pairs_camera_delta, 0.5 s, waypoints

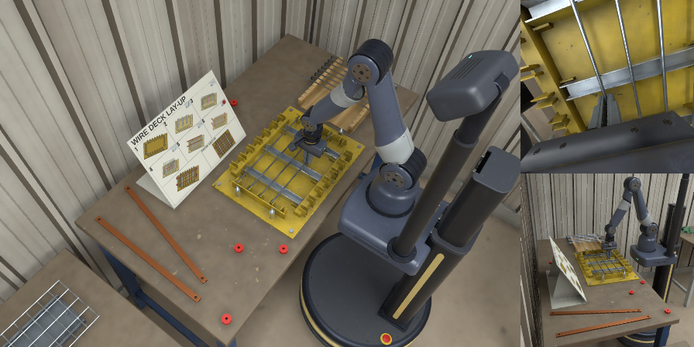R 175 -50 1667, 0 58 82, -80 -49 35, 5. Base. Camera 2220, 0 -58 -81

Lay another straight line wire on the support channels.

position x=-1 y=+6 z=+8 rotation rx=+0.0 ry=-0.1 rz=+0.1 grip=-5 | base forward=+0 left=+0 turn_left=+0.0
